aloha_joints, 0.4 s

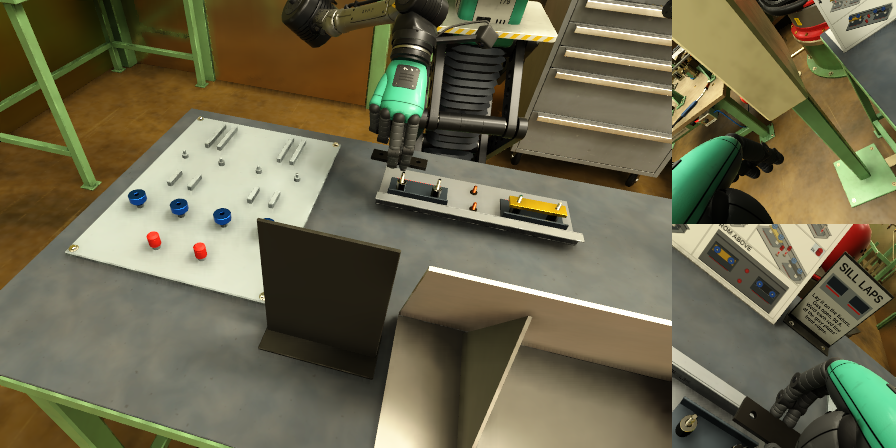R joints 21 38 -27 122 14 -86 47, 485 -195 74, 6 -1 -100, 98 -16 6, 20, tips 15 31 124, 24 66 125, 7 65 125, -10 43 56, -22 42 51. L joints -4 46 51 123 63 -102 -4, 352 481 229, 0 0 -100, -100 0 0, 96, tips 15 12 123, 21 -106 124, 4 -106 125, -13 -107 122, -28 -104 102. Torso joints 284. Base. Camera 1056 -263 457, -72 -3 -69, -10 99 6
[-0.067, 0.795, 0.887, 2.139, 1.097, -1.780, -0.074, 1.00, 0.015, 0.012, 0.123, 0.021, -0.106, 0.124, 0.004, -0.106, 0.125, -0.013, -0.107, 0.122, -0.028, -0.104, 0.102, 0.369, 0.657, -0.474, 2.133, 0.238, -1.502, 0.824, 0.21, 0.015, 0.031, 0.124, 0.024, 0.066, 0.125, 0.007, 0.065, 0.125, -0.010, 0.043, 0.056, -0.022, 0.042, 0.051, 0.284, 0.000, 0.000, 0.000]

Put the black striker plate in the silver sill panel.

[-0.067, 0.794, 0.888, 2.140, 1.098, -1.780, -0.074, 1.00, 0.015, 0.012, 0.123, 0.021, -0.106, 0.124, 0.004, -0.106, 0.125, -0.013, -0.107, 0.122, -0.028, -0.104, 0.102, 0.386, 0.561, -0.582, 2.095, 0.126, -1.512, 0.871, 0.05, 0.016, 0.045, 0.120, 0.023, 0.059, 0.123, 0.006, 0.058, 0.123, -0.010, 0.042, 0.056, -0.021, 0.042, 0.051, 0.284, 0.000, 0.000, 0.000]
